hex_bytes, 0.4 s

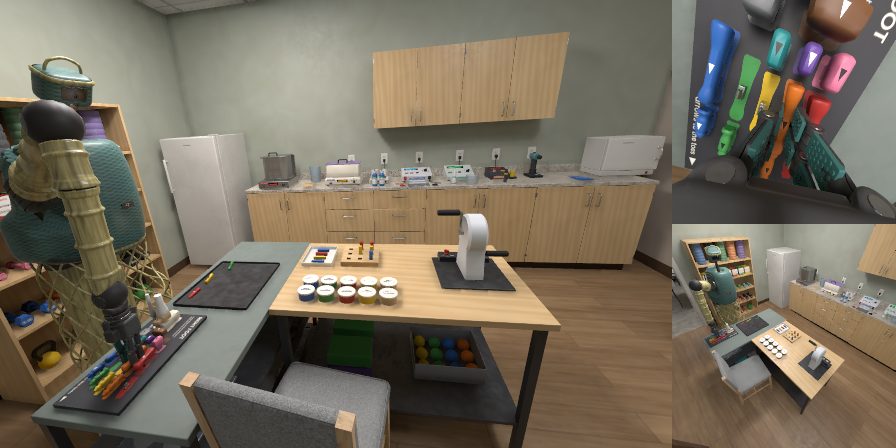R -703 667 725, 0 100 -1, 100 0 -9, 13. Base. Camera 712, -2 33 94, 100 6 0

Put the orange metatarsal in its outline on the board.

8047F480C7FB81A801CA4800800800
